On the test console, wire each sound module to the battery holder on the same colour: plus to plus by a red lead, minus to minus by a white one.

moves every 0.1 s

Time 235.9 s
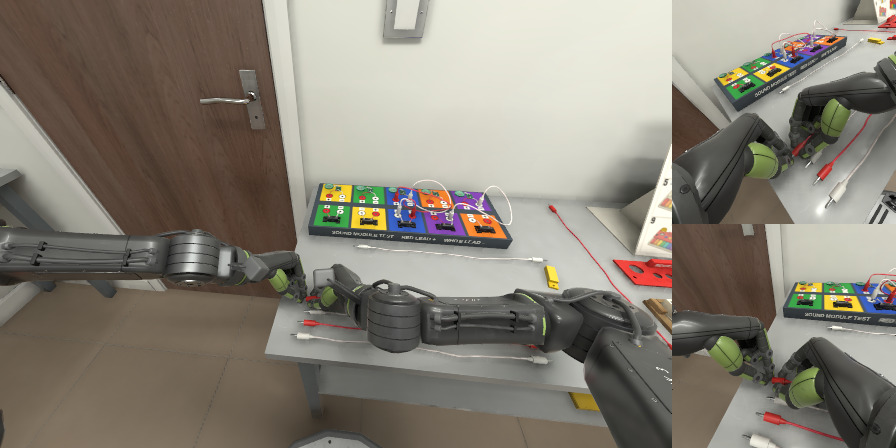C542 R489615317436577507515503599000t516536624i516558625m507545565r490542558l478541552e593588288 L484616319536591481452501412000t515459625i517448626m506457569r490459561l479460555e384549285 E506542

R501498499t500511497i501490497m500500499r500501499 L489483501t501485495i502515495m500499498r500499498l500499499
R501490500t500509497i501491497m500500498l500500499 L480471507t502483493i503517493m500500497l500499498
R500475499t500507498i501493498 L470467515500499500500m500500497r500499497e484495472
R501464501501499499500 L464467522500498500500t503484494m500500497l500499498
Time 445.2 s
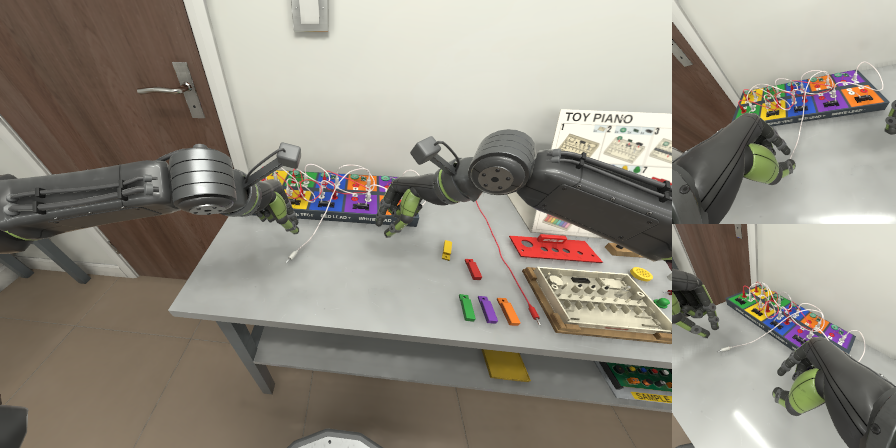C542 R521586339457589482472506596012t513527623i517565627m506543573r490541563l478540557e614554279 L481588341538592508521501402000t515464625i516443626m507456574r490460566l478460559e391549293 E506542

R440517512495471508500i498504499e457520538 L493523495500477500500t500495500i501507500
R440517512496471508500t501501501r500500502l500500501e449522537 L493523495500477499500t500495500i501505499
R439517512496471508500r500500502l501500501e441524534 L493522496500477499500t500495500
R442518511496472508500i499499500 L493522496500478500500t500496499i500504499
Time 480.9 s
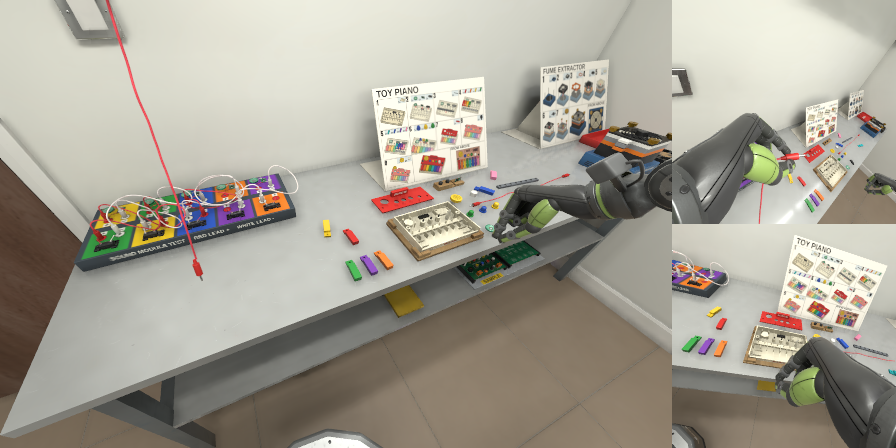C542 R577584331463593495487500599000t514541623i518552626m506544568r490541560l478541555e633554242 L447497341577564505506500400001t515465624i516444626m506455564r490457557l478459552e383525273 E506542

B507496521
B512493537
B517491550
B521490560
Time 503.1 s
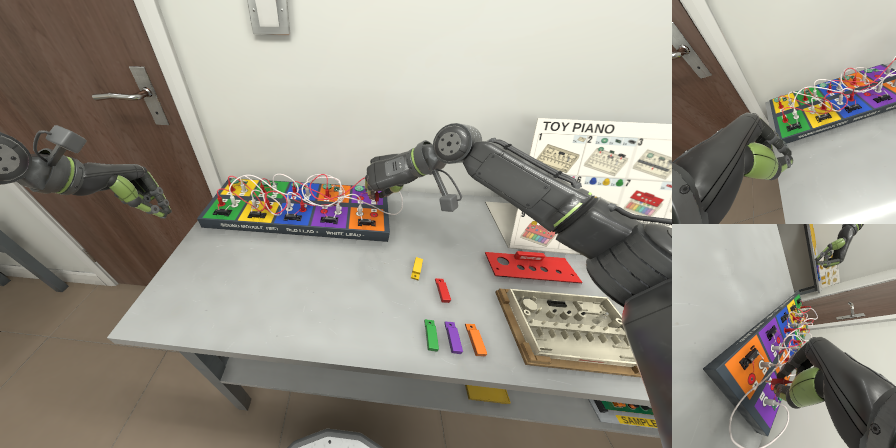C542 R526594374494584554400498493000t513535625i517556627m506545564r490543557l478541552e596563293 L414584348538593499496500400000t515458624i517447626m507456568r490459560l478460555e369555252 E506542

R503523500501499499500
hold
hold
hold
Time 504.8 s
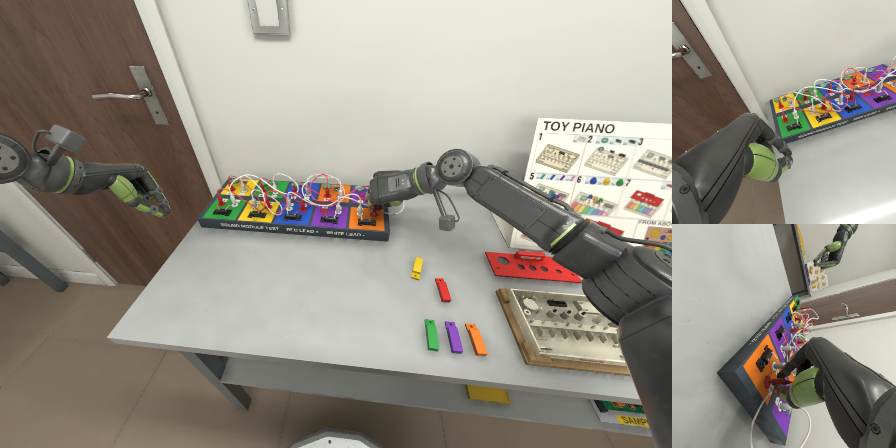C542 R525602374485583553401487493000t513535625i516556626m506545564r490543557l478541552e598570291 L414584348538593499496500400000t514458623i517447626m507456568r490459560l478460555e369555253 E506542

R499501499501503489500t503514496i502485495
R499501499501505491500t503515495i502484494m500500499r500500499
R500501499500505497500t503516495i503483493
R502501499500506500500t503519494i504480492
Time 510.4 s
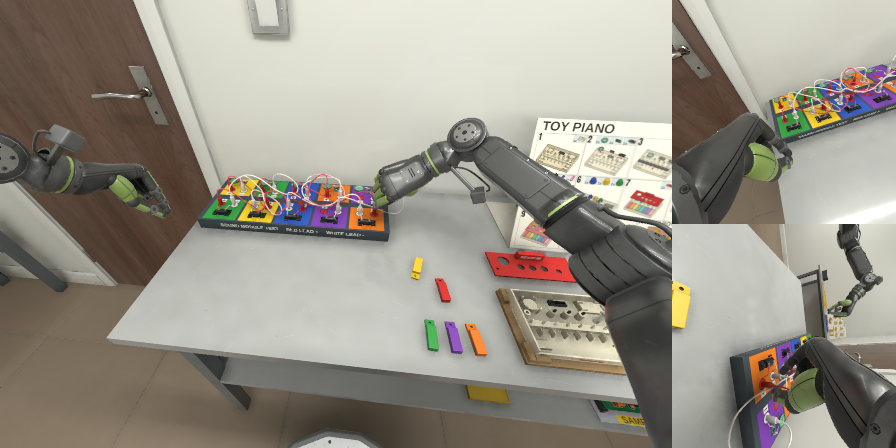C542 R529593369473584547413499452012t516528625i515566625m506544571r490540565l478540557e592565295 L414584348538593499496500400000t514458623i517447626m507456568r490459560l478460555e369555252 E506542

R506475490m500500502e509490496
R502490496m500500502l500500501e502494500
Re500498500
hold
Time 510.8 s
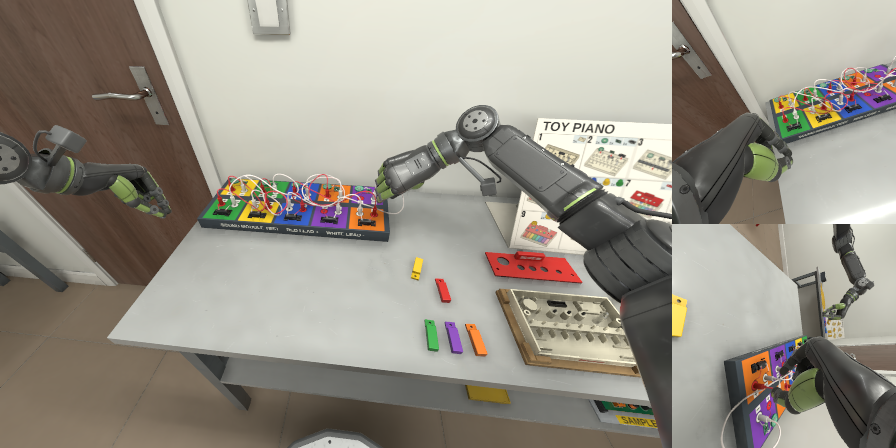C542 R530589367472584547413498452011t515528624i515565625m507544574r490540566l478540559e595562294 L414584348538593499496500400000t514458623i517447626m507456568r490459560l478460555e369555252 E506542

Rl501499501
R501499499
hold
R502498496497506502500 L508498498
R504496490492517505500 L521498497
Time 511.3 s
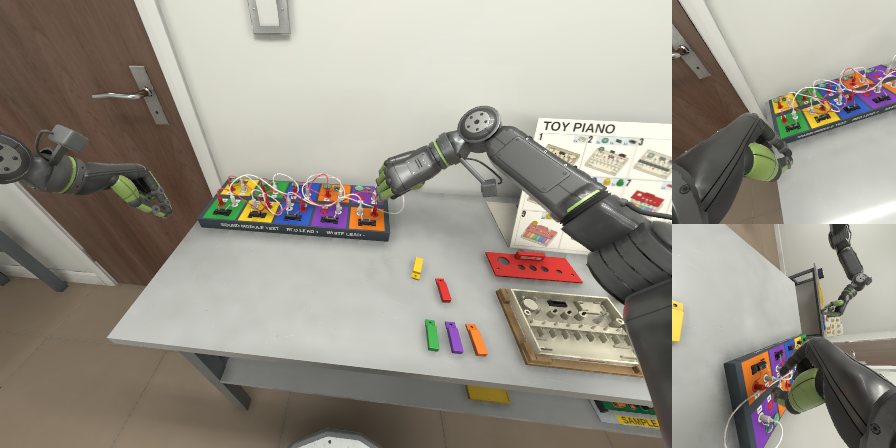C542 R531589366474585546410495457011t515528624i515565625m507544574r490540566l479539560e596562294 L416584347538593499496500400000t514458623i517447626m507456568r490459560l478460555e370555252 E506542

R506494485489524508500 L531497496500501500500
R507494484488526509500 L534496495
R507495484487527509500 L533496496500501500500
R506495484487527509500 L533497496
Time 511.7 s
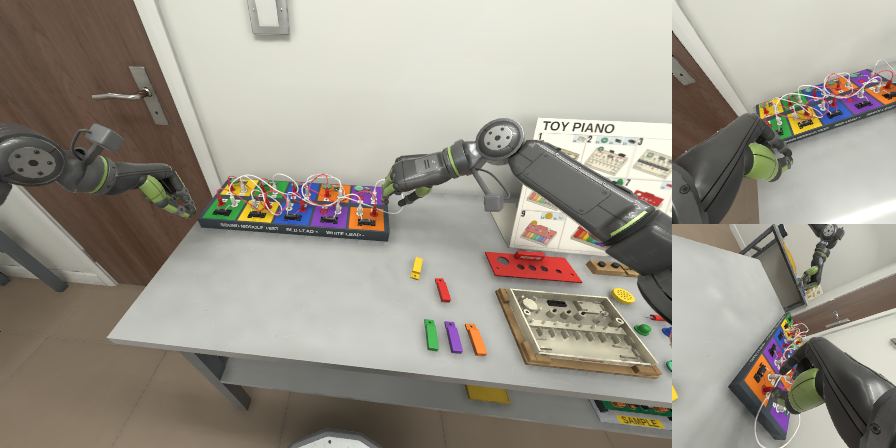C542 R533587360480590538402479497011t515528624i515565625m507544574r490540566l479539560e607563286 L429583346538593498495500400000t514458623i517447626m507456568r490459560l478460555e370554257 E506542

R506494484487527509500e523491480 L533497496499501500500e505494514
R506493484487527509500 L533496496
R507494484487527509500 L533495496500501500500
R507494484487527509500 L533497495
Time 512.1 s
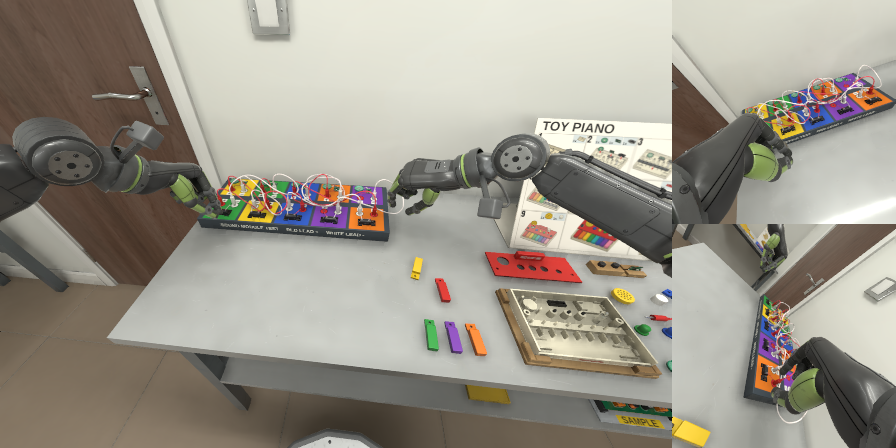C542 R536585353481594528413471540011t515528624i515565625m507544574r490540566l479539560e616559278 L443582345538593497493500400000t514458623i517447626m507456568r490459560l478460555e372552263 E506542

R507494485487527509500 L532497496500501500500
R507494485487527509500 L532497496
R507494484487526509500 L533497496500501501500
R507494484487527509500 L533497495e511492521
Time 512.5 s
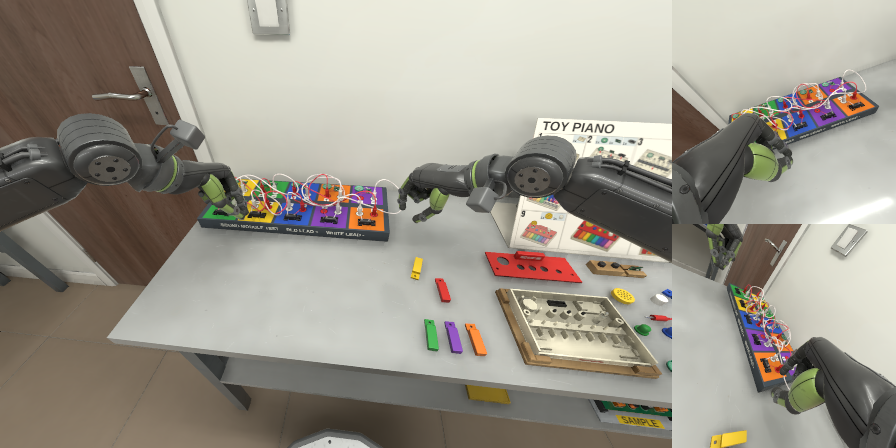C542 R538583346478596518439472574011t515528624i515565625m507544574r490540566l479539560e621555271 L457581343537593497492500400000t514458623i517447626m507456568r490459560l478460555e376550272 E506542

R507494484487527509500 L533496495500501500500i501502499e512489520
R507494484487527509500e505490492 L532496496e512492520
R507494484487527509500 L532496496500501500500e515492522
R507494484487527508500 L532497496500502500500i500503499
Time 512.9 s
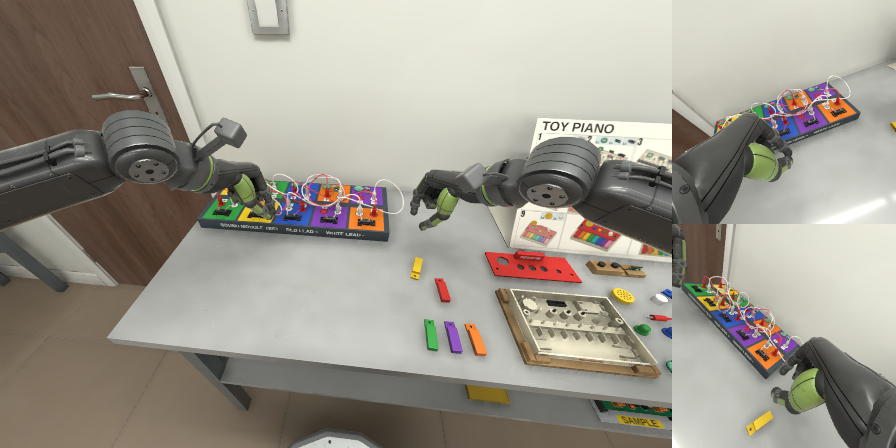C542 R541581340471595509477483596011t515528624i515565625m507544574r490540566l479539560e623552267 L471580341537593496491499400000t514458623i518447626m507456568r490459560l478460555e382546281 E506542

R506494484487527508500 L532497496
R506494484487527509500 L532496496
R505496487489520507500 L525497497
R503497493494510503500 L512498498
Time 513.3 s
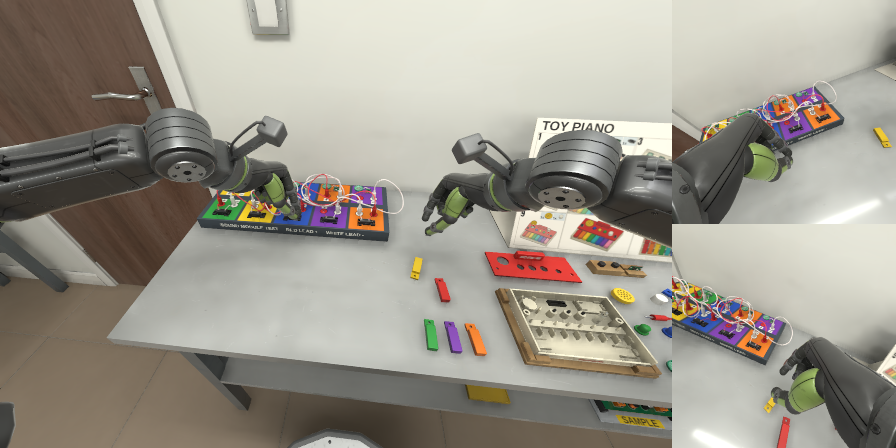C542 R543580334463593504510499599011t515528624i515565625m507544574r490540566l479539560e623550266 L483579340537593496490500401000t514458623i518447626m507456568r490459560l478460555e389543290 E506542

hold
R499499499500500500500 L499499499
hold
hold
hold
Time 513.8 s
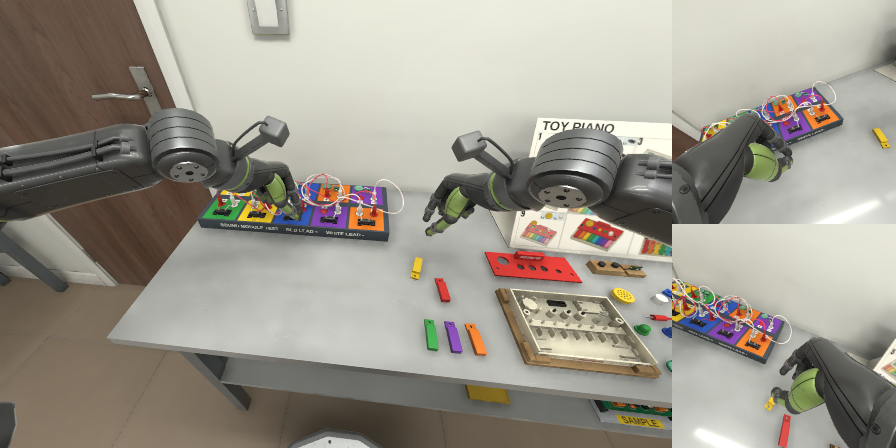C542 R543579334463593504511500599011t515528624i515565625m507544574r490540566l479539560e623549266 L483579340537593496490500401000t514458623i518447626m507456568r490459560l478460555e390543290 E506542

R499499499 L499499499
R498499498
hold
L500499498
hold
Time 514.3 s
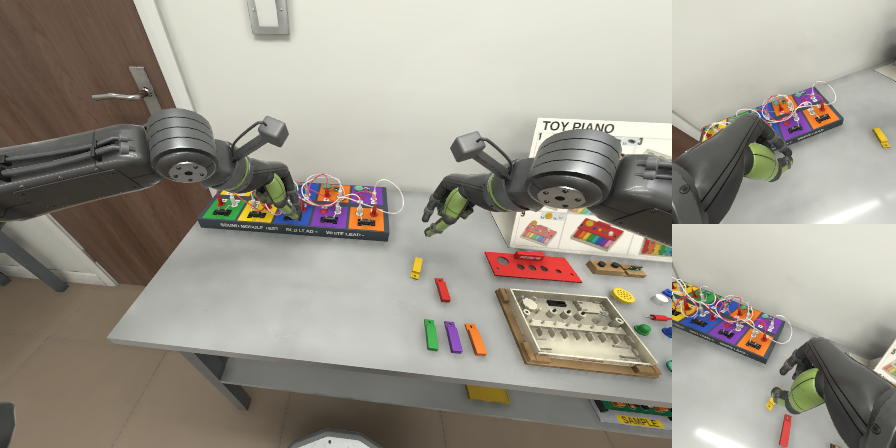C542 R543579333463593504511500599011t515528624i515565625m507544574r490540566l479539560e623549267 L483579340537593496490500401000t514458623i518447626m507456568r490459560l478460555e389543290 E506542

hold
B500497499
B501491496
L501499499t501496499 B502483493
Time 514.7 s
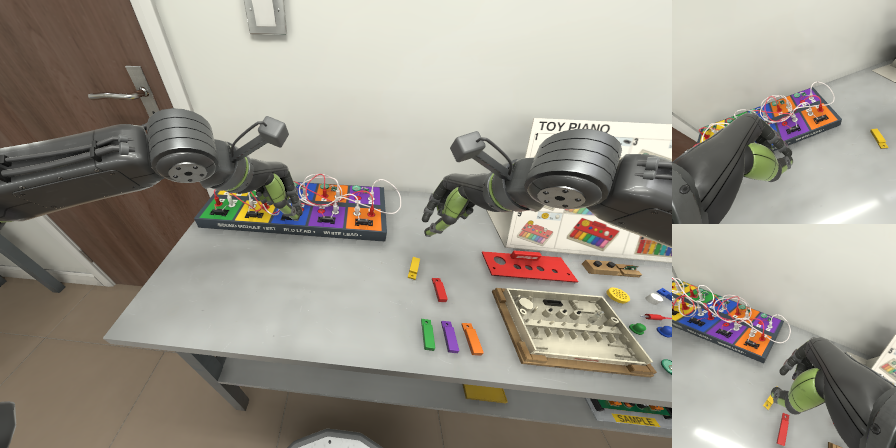C542 R543579333463593504511500599011t515528624i515565625m507544574r490540566l479539560e623549267 L483579340538592496490500401000t514458623i518447626m507456568r490459560l478460555e389543290 E506542

B503476490
B504469488
B504463485
B504458482
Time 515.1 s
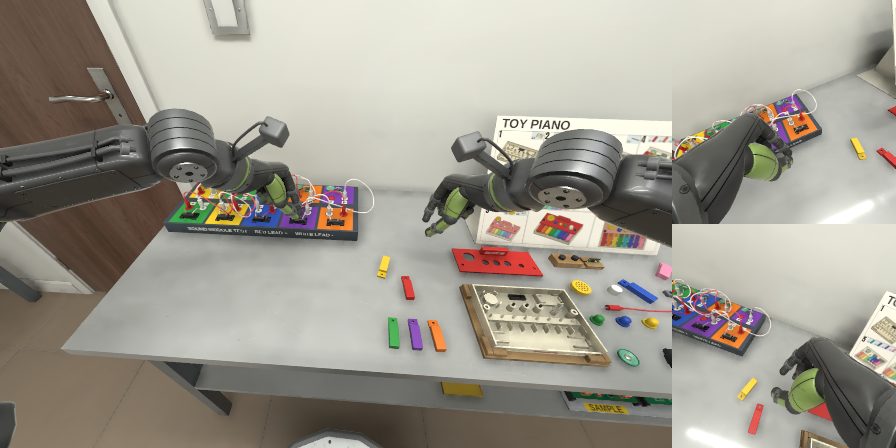C542 R543580333463593504511500599011t515528624i515565625m507544574r490540566l479539560e621549267 L483579340538593496490500401000t515458623i518447626m507456568r490459560l478460555e387543289 E506542

R501499499 B505453480
B506447478
Lt500497499 B506442477
B506438475
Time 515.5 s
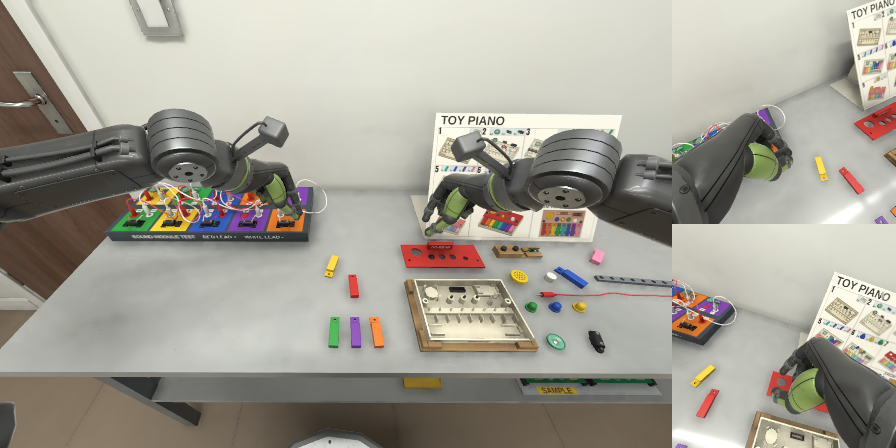C542 R543580333463593504511500599011t515528624i515565625m507544574r490540566l479539560e620549267 L483579340538593496490500401000t515458623i518447626m507456568r490459560l478460555e386543289 E506542

B506435473
B506433472
B507431471
B507429471
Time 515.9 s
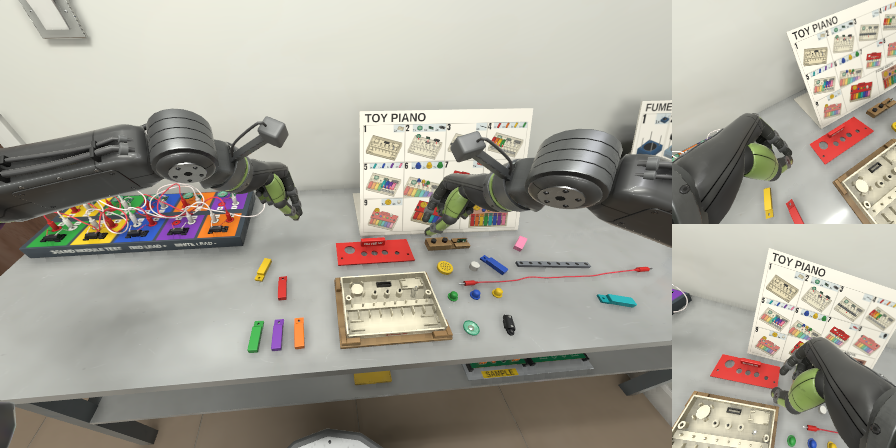C542 R543579333463593504511500599011t515528624i515565625m507544574r490540566l479539560e619549268 L483579340538593496490500401000t514458623i518447626m507456568r490459560l478460555e385543289 E506542

B507428471
B507428471
B507429470
B507431471
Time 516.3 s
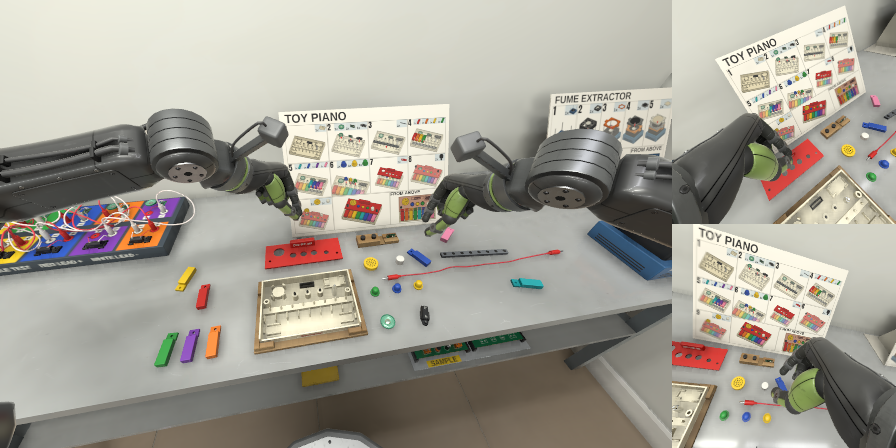C542 R543580333463593504511500599011t515528624i515565625m507544574r490540566l479539560e619549268 L483579340537593496490500401000t514458623i518447626m507456568r490459560l478460555e385543288 E506542

B506433472
B506435473
B506438475
B506443477
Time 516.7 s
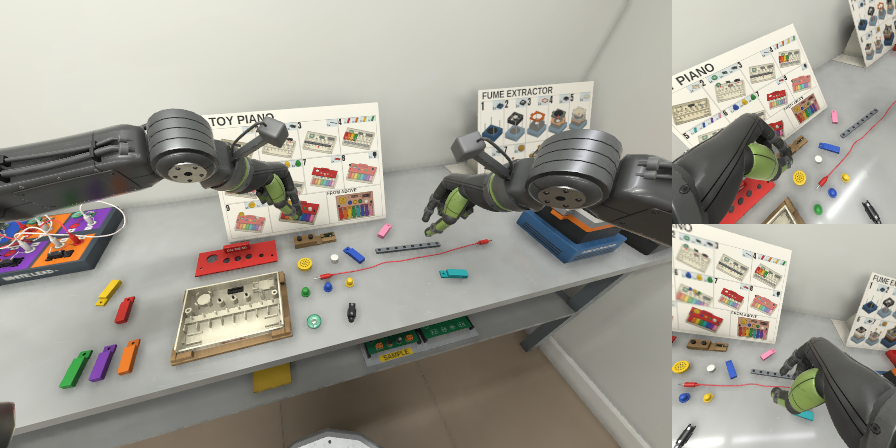C542 R543580333463593504511500599011t515528624i515565625m507544574r490540566l479539560e619549267 L483579340537593496490500401000t514458623i518447626m507456568r490459560l478460555e385543289 E506542

B506447478
B505452480
B504457482
B504464485
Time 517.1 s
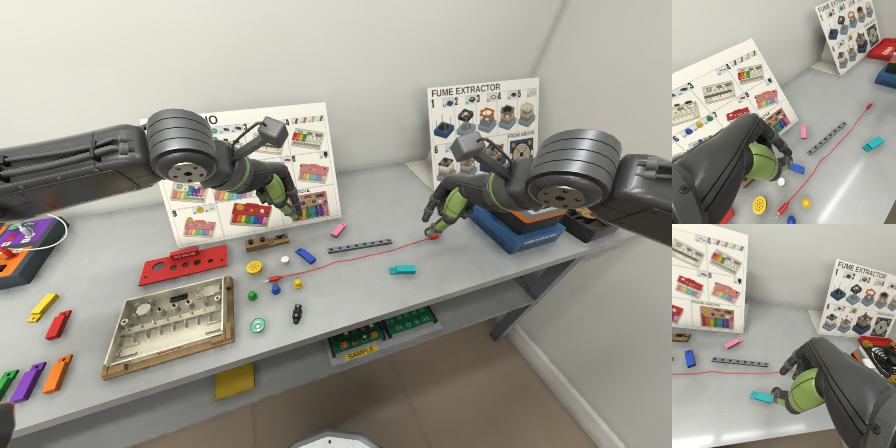C542 R543580333462593504511500599011t515528624i515565625m507544574r490540566l479539560e620549267 L483579340537593496490500401000t514458623i518447626m507456568r490459560l478460555e386543289 E506542

B504470487
B503476490
Li500503499 B502483493
B501490496
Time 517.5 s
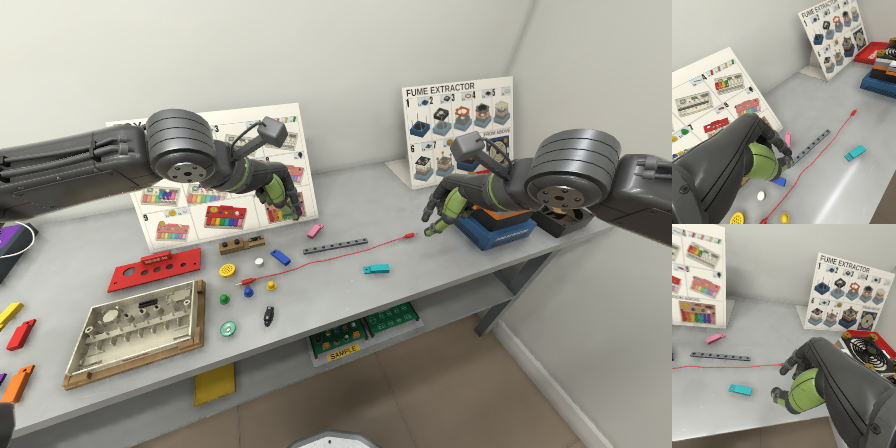C542 R543580333462593504511500599011t515528624i515565625m507544574r490540566l479539560e622549267 L482579340537593496490500401000t514458623i518447626m507456568r490459560l478460555e388543290 E506542

hold
hold
hold
hold
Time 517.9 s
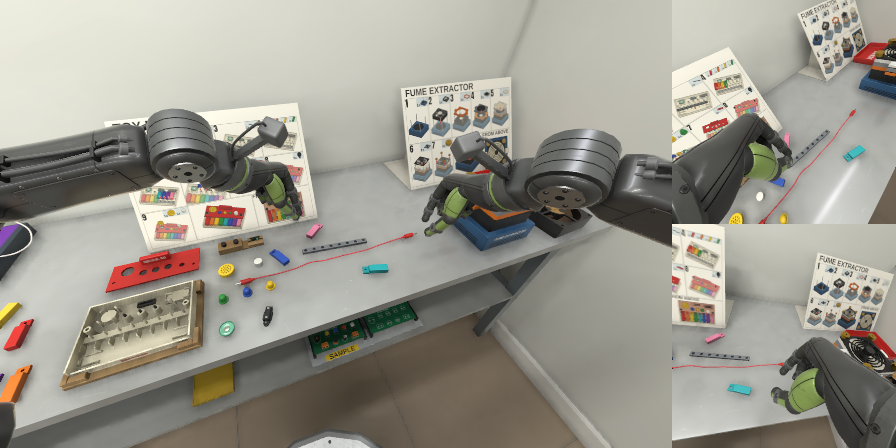C542 R543579334463593504511500599011t515528624i515565625m507544574r490540566l479539560e623549267 L483579340538593496490500401000t514458623i517447626m507456568r490459560l478460555e390543290 E506542

Lt500498499
hold
hold
Lt501497499
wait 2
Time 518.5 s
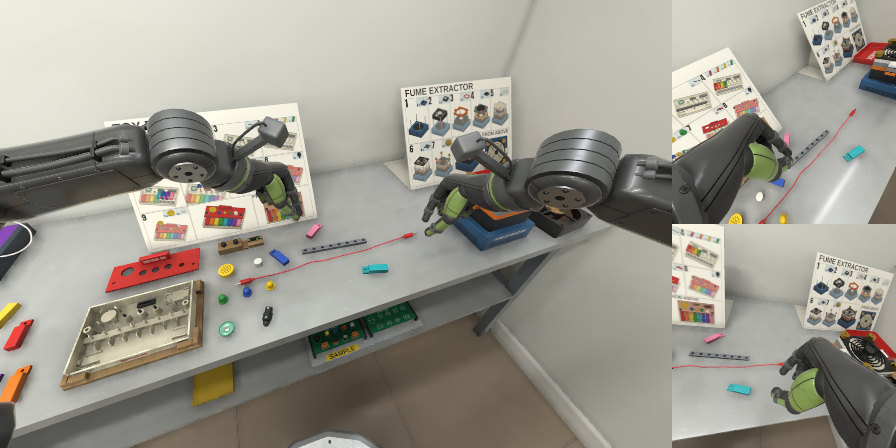C542 R543580334463593504511500599011t515528624i515565625m507544574r490540566l479539560e623549267 L483579340537593496490500401000t514458623i517447626m507456568r490459560l478460555e389543290 E506542

R505507512500493500500t500504500i500496500 L523507506500495497500t500498499i500502499
R510516526500486501500 L546515513500490493500t501503500i500497500m500500502r500500502l501500502
R514521533500484501500i500496500 L558520517500488492500t500511501i499490501m500500505r500501504l500500503
R513520533500484501500t499504500i500495500 L558519518501488492500t500514501i498487501m499500506r500501505
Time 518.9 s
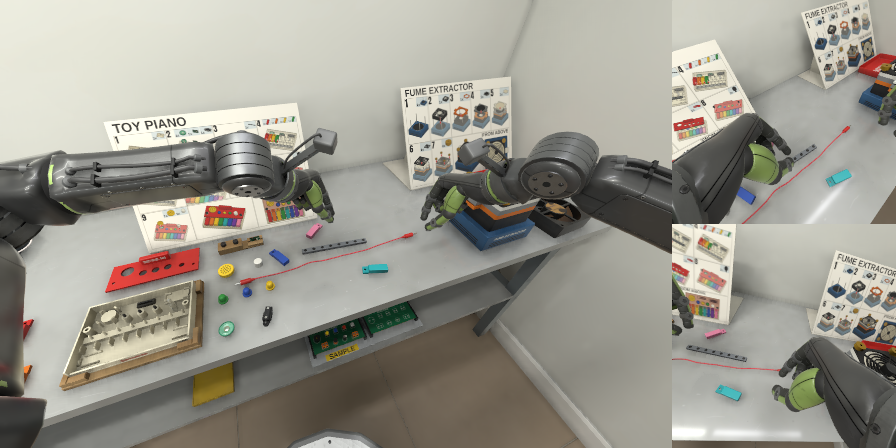C542 R547586344462592497492500600005t515532624i515561625m507544574r490540566l479539560e623553267 L502586346546589501503500400002t515465624i517440626m507457572r490459563l478460557e401545301 E506542

R511519531500484501500 L557519516501488492500r500501503l500500502e554510532
R511518531500484501500t500504500i501495500 L556519516501487491500t500505500r500500502e555511527
R511519530500484501500t500504500i500495500 L556518516501487491500
R510521529501484501500t500504500i500495500 L556519516501488492500l500501501
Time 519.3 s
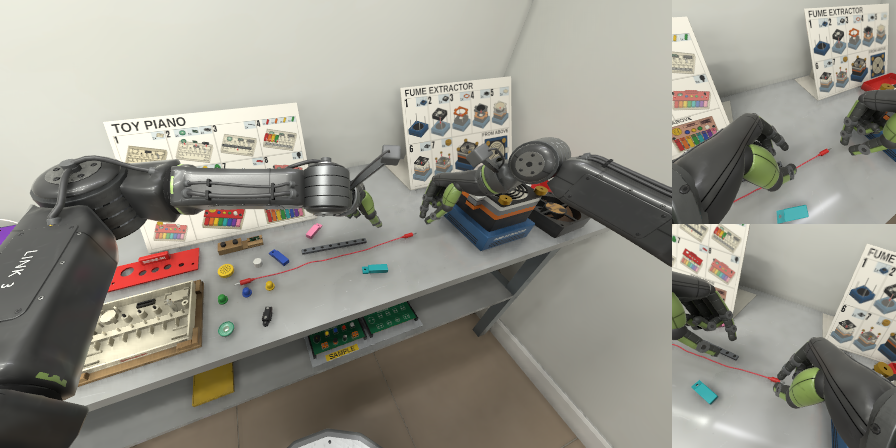C542 R551595357462591487469501595000t515537624i516555626m507544574r490540566l479539560e618559274 L527594353555583510521498402013t515472624i516434626m506456575r490460566l478460558e425550313 E506542

R508523524501487501500t500504500i501495500 L555521516501488492500t500499500
R506525518501491500500t500504500 L551524515501489492500
R503526509501495499500t500504500 L535531510501492494500e541522502
R500524502t500502499i500496499 L517536505501495497500
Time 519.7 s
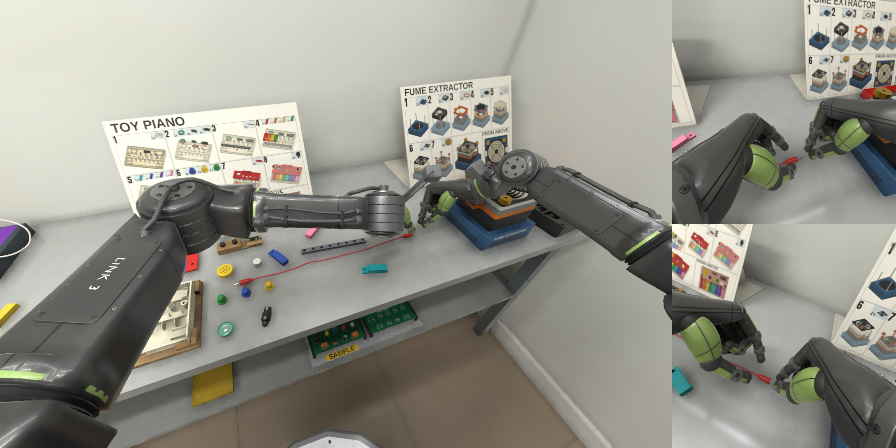C542 R554606364463591483458500591000t515540625i517553626m507544574r490540566l479539560e611565280 L545606358561577518533496406012t515471624i516434626m506456575r490460566l478461559e446560316 E506542

R498514499500500500500t501505498i501493498m500500498r500500498l500501498e499503500 L504524502
R499504499500500500500m500500497r500500497l500500497e499499501
Rm500500497r500500497l500500497
Rm500500497r500500497l500501498 L499500499
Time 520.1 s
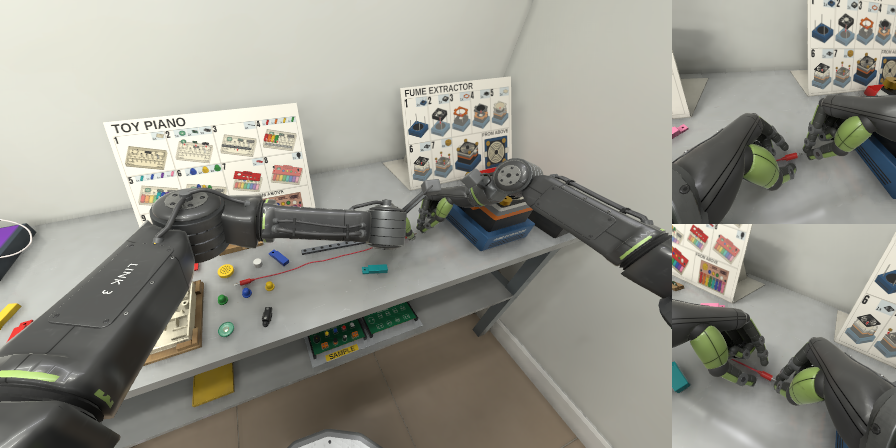C542 R554609364463591483458500591000t515540624i517551625m507544571r490540563l479539557e611567280 L546610358561577519534497406012t515471624i516434626m506456575r490460566l478461559e449564315 E506542

Rr500501498
Rt500505499m500500498r500501498l500501499
R498498499i500496499
Rt500504499
R499498500
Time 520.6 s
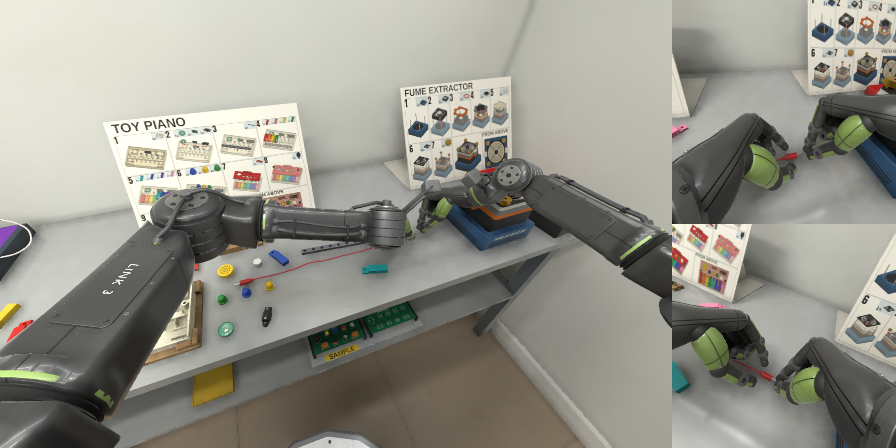C542 R553609364463591483458500591000t515539625i517550625m507544568r490541561l478540555e611567280 L546611358561577519534497406012t515471624i516434626m506456575r490460566l478461559e449564315 E506542

R499498500i501497499
Rm500500501
Rt500503499i500499500r500500501l501499501
Ri500501500m500500502r500500502l501499502
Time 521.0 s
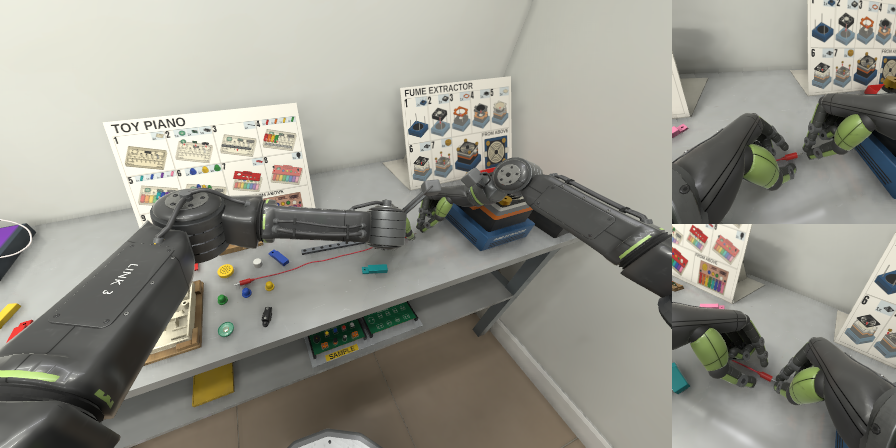C542 R553608364463591483458500591000t515539625i517551626m507544569r490541562l479540556e611567281 L546611358561577519534497406012t515471624i516434626m506456575r490460566l478461559e449564315 E506542

Rt500505498i500498499m500500502
R498500499t501505498i501496498m500500501r499500500l500501500 L499500500
R494506501m500500499r500500499l500500499 L499505504
R491510502i501496499m500500498r500500498 L499509506
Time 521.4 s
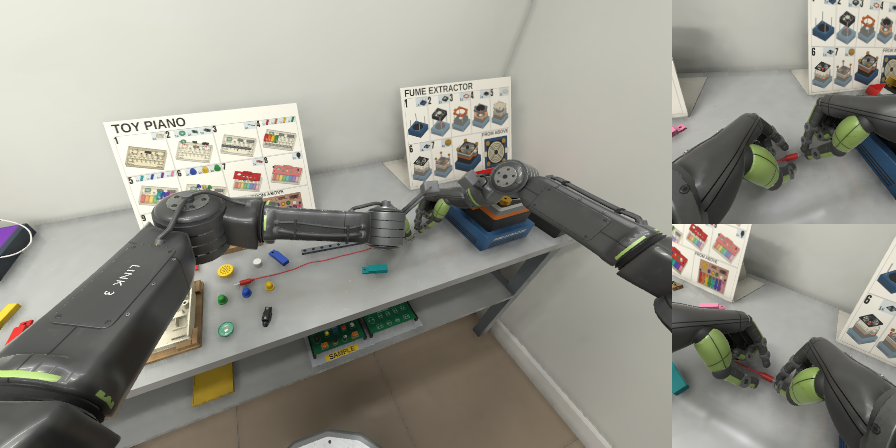C542 R552610365463591483458500591000t515541624i517552625m507544570r490541562l479540556e610567281 L546612360561577519534497406012t515471624i516434626m506456575r490460566l478461559e449565315 E506542

R493511502l500500499 L499509505
R496508501 L500507501
R499507499r500501499 L499507499
R499506499 L499505499
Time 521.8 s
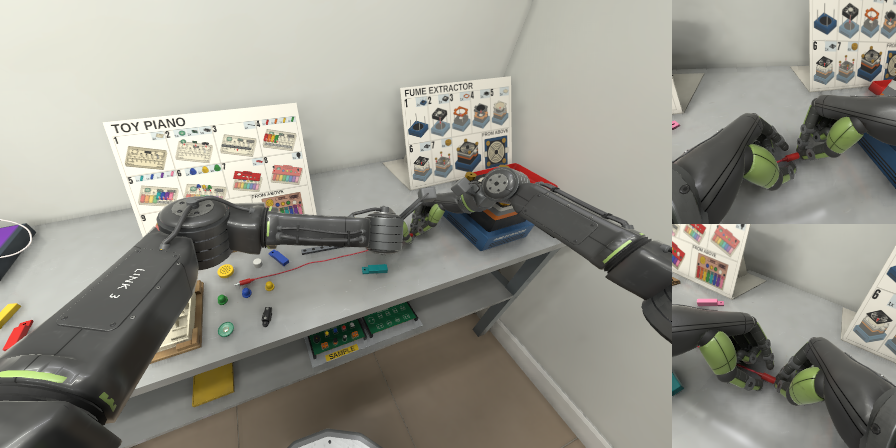C542 R551614365463591483458500591000t515542623i518551625m507544569r490541561l478540555e609569282 L546616360561577519534497406011t515471624i516434626m506456575r490460566l478461559e449567315 E506542

Ri500495498 L499502500
R499502499i500494498 Li499500499
Rt500504499
Li499500499
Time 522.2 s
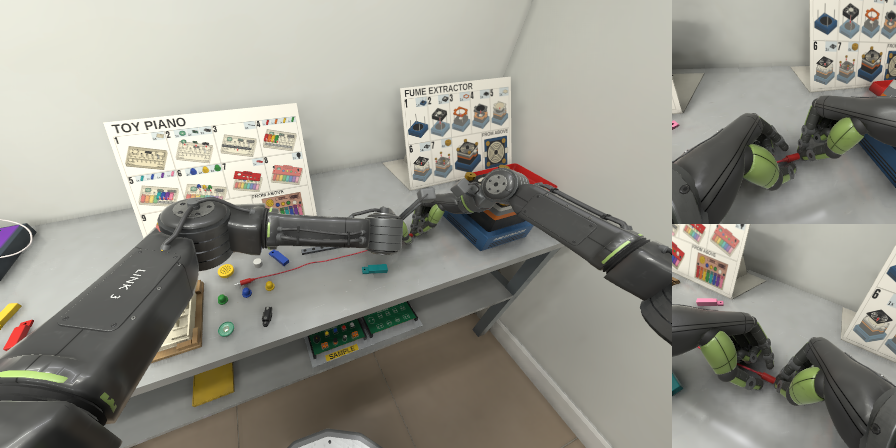C542 R551614365463591483458500591000t515542623i517550625m507544569r490541561l478540555e609570282 L546616361561577520534497406011t515471624i515434625m506456575r490460566l478461559e450568315 E506542

Ri501494498 Lt501497500i500503500
L500500499i500502501
Lt500497501
Lt500497500i500504500
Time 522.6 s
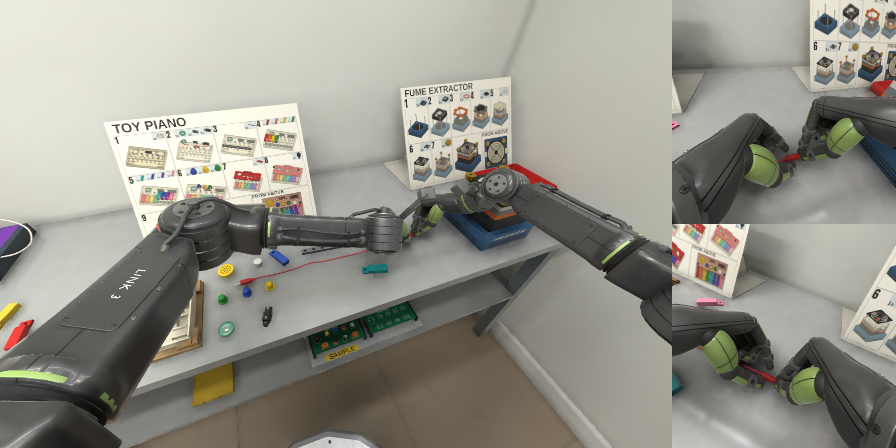C542 R551614365463591483458500591000t515542624i517550625m507544569r490541561l478540555e609570282 L546616361561577520534497406008t515469624i516436626m506456575r490460566l478461559e450568315 E506542

Lt500496500i500505500
Rt500504499 Lt500495500i500506500
L500500499t500501500i501505500
Li501506500
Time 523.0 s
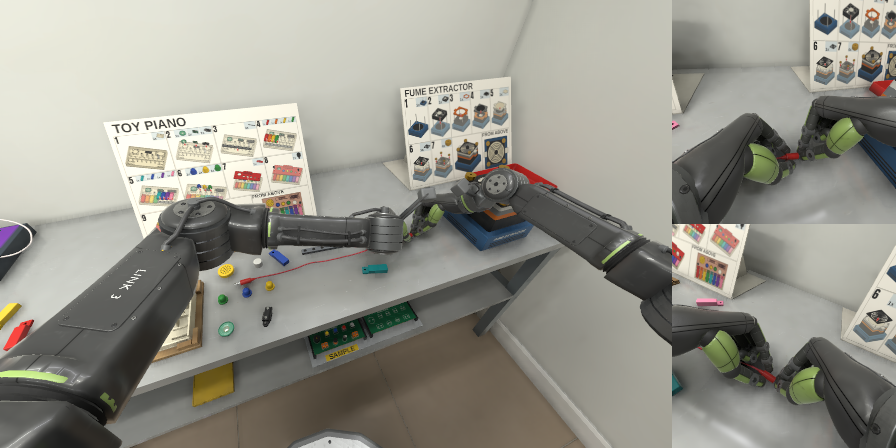C542 R551614365463591483458500591000t515542624i517550625m507544569r490541561l478540555e609570282 L546616361561577520534497406003t515467625i516442627m506456575r490460566l478461559e450568315 E506542

Li501506500
Lt500494499i500506498m500500499r500500499l501500500
Lt501488497i501510495m501500497r500500497l501500498
Lt501485496i502512495
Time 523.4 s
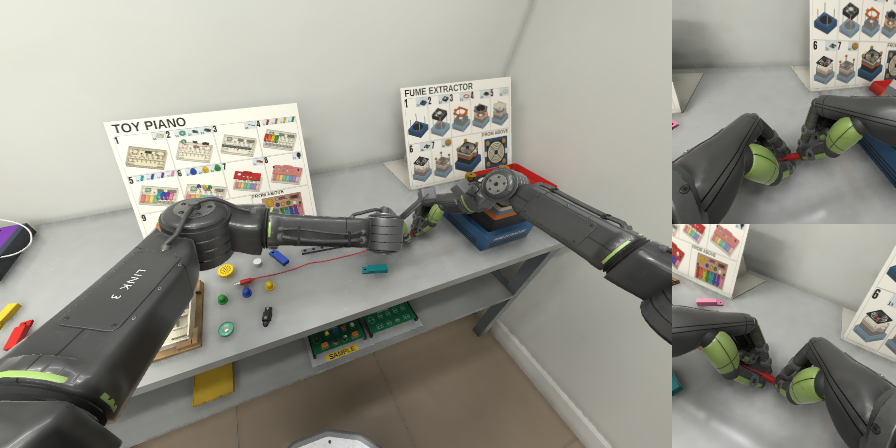C542 R551614365463591483458500591000t515542624i517550625m507544569r490541561l478540555e609570282 L546616361561577519534497406001t515466624i516445626m506456573r490460564l479461558e450568315 E506542

Lt501488497i502511496m500500497r500500497l501500497
Lt500493498i501507497m500500497r500500497
Lt500495499m500500497r500500497l500500498
Lm500500497r500500497l500500498
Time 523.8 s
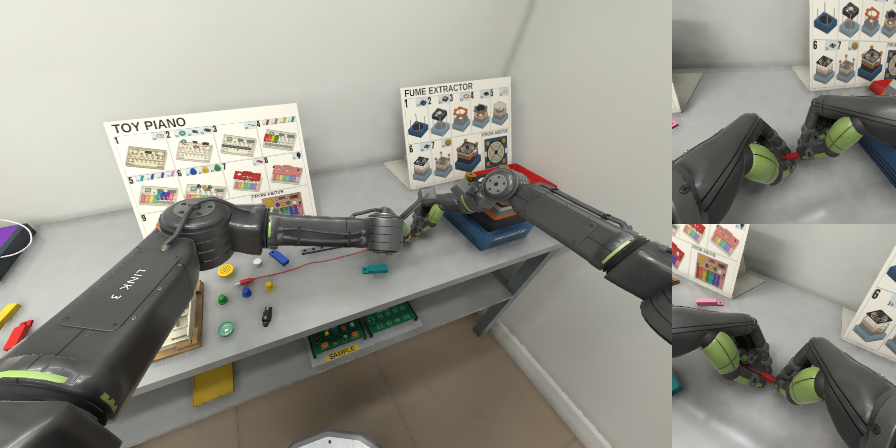C542 R551614365463591483458500591000t515542624i517550625m507544569r490541561l478540555e609570282 L546616361561577519534497406001t515465624i516444625m506456569r490460561l479461555e450568315 E506542

Li501508498m500500497r500499498l500499498
hold
R499501498t500505499i501493498 Lt500494498l500499499
R500489499t500507498i501491497 L499499499t500493498i501508497m500500499r499499499l500499499
R502473499 L499496499t500492498i501509497m500499499
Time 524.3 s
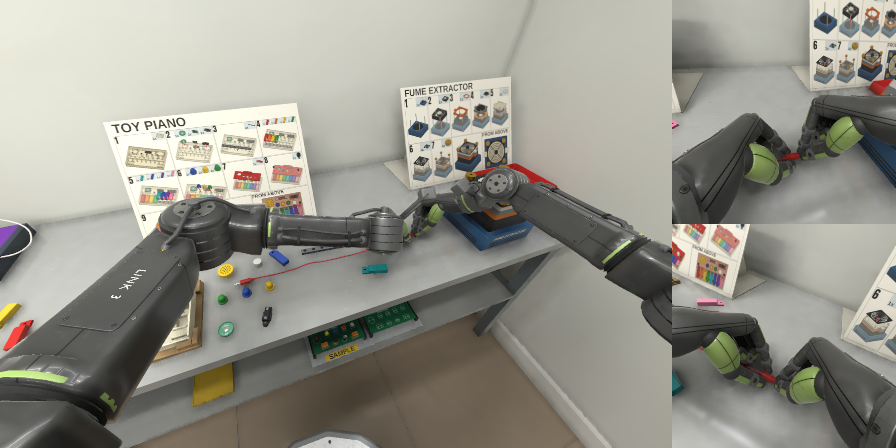C542 R551613365463591483458500591000t515541624i517549625m507544569r490541561l478540555e609569282 L546616361561577519534497406001t515466624i516444626m506456566r490459559l479459553e450568315 E506542

R503457498t500504499i500498499m500500501r500500501 L499485499t501490497i502511496m500499498r500499498l500499499
R504450495t501505499i501497499m500500502r500499502l501500501e505477498 L499470499t501492498i501508497r500499498e498484502
R504447492t502512496i502490496m500500501r500500501e505475498 L498461498e496479502
R504446491t502513496i502487496m500500498r500500499l500500499e504477497 L496458497500500499500e496476502
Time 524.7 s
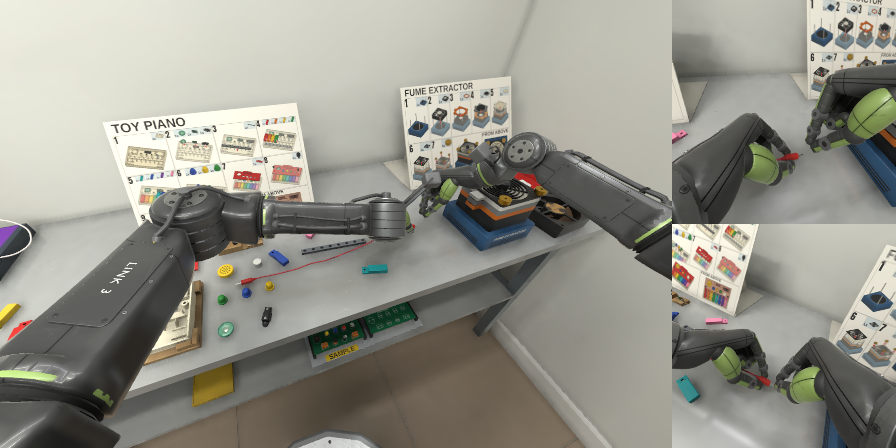C542 R553594363463591483458500591000t514541624i517551626m507544570r490541562l479540556e612560281 L546606360561577520534497406001t515466624i516444626m506455565r490458557l478458552e449562315 E506542

R504446492t502513496i502486495m500500497r500500497l500500498e501478499 L490456495501500498500e487478501
R504446492t502514495i502485494m500500497r500500497l500500498e500477499 L483454493502501498500e480479500
R508449487500501500500t501503499i500498499m500500497r500501497l500501498e504478495 L477453490502501498500i501509497e473477498
R513453481500502500500t501502499m500500501r500500501l501500500e509481488 L474452489502501497500t502490497i502510497m500500499e470476496
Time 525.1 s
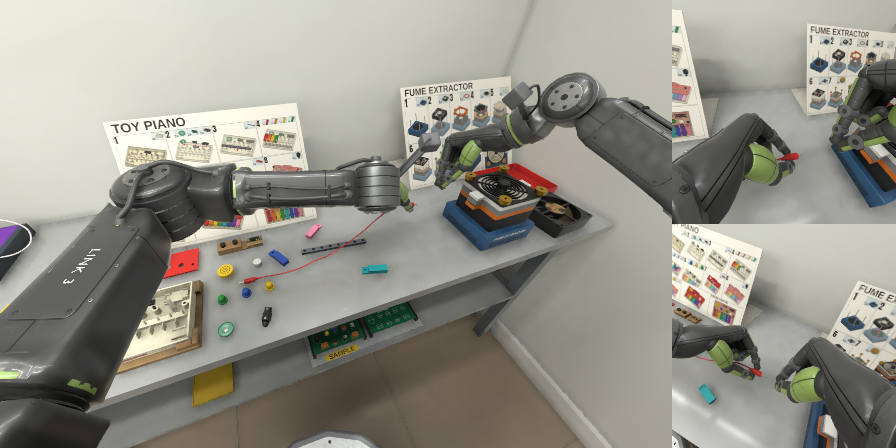C542 R556572359463591483458500591000t514541625i517551626m507544566r490541559l478540554e613551279 L540587358563575521534498406001t515466624i516444626m506455564r490458557l478458552e441552315 E506542

R523466472500504500500t501504498i501496498l501500501e518488478 L473453489502502497500t502488496i502512496l500500499
R530480465500507499500 L473453489502502497500t502487496i502513495m500500499r500499499
R534491461500509499500i501496499l500500501 L472453488502502497500t502486495i502515494
R534497459500508499500 L471456487502502497500t502484495i503517493m500500499
